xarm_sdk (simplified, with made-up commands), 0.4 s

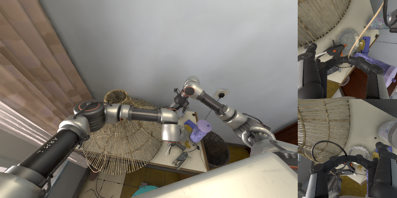R 519 -302 181, 2 29 -96, 15 -95 -28, 0, tips 0 -10 129, 23 78 145, 0 6 131, -23 78 145. L 376 -253 134, 33 -40 -86, 29 -82 50, 0, tips 0 8 129, 23 -82 143, 0 -4 131, -23 -81 144. Base. Head -14 45. Camera 129 -20 740, 69 -17 -71, -24 -97 0
right.set_servo_cartesian([518.9, -301.8, 181.0, -163.7, -3.3, 8.1])
right.set_gripper_position(0)
right.move_thumb(0.0, -9.8, 129.4)
right.move_index(23.0, 77.8, 145.2)
right.move_middle(0.0, 5.5, 130.9)
right.move_ring(-23.0, 77.8, 145.2)
left.set_servo_cartesian([375.9, -253.2, 133.7, 149.9, -8.5, 24.7])
left.set_gripper_position(0)
left.move_thumb(0.0, 8.4, 129.1)
left.move_index(23.0, -82.0, 143.4)
left.move_middle(0.0, -3.8, 130.8)
left.move_ring(-23.0, -81.1, 144.0)
base.move(0.0, 0.0, 0.0)
head.move(-14.0, 44.9)

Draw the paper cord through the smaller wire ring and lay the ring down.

right.set_servo_cartesian([535.9, -298.4, 181.7, -167.8, -5.6, 20.9])
right.move_thumb(0.0, -3.7, 125.3)
right.move_index(23.0, 76.8, 145.1)
right.move_middle(0.0, -4.5, 123.9)
right.move_ring(-23.0, 76.8, 145.2)
left.set_servo_cartesian([376.6, -257.3, 133.8, 148.3, -6.3, 26.5])
left.set_gripper_position(4)
left.move_thumb(0.0, 1.8, 125.1)
left.move_index(23.0, -78.4, 145.0)
left.move_middle(0.0, 6.6, 124.0)
left.move_ring(-23.0, -77.7, 145.3)
head.move(-13.9, 44.9)
